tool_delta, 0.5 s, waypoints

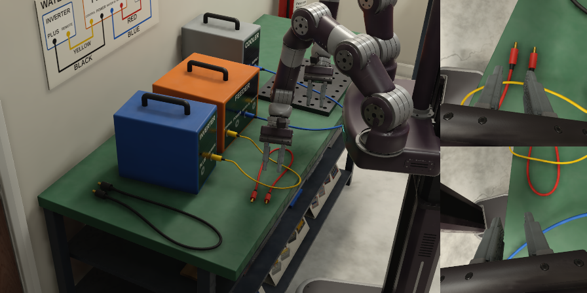R 335 992 1763, -12 79 -60, -98 1 22, 32. L 173 1055 1473, -13 81 -57, -97 0 22, 32. Base. Camera 2019, 1 55 83, 100 -2 0

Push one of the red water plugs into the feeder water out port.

R500500500 L506501582499500501494 B500500500
